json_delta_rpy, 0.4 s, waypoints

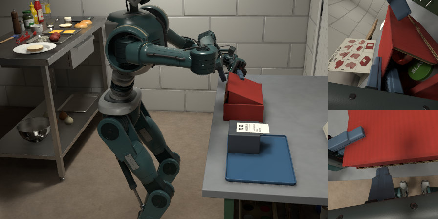R 407 25 131, 34 26 -91, 7 -97 -25, 0. L 484 68 109, 22 -97 -12, -36 3 -93, 8. Base. Camera 454 -1703 757, -17 90 -41, 99 16 -4

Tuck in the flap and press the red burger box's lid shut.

{"right": {"position": {"x": 33.3, "y": -23.4, "z": 28.7}, "rotation": {"roll": 0.2, "pitch": 4.4, "yaw": 0.0}}, "left": {"position": {"x": -1.5, "y": -0.2, "z": -1.8}, "rotation": {"roll": -0.1, "pitch": 0.6, "yaw": -0.5}, "grip": 0.05}, "base": {"forward": -0.2, "left": 0.1, "turn_left": 0.0}}
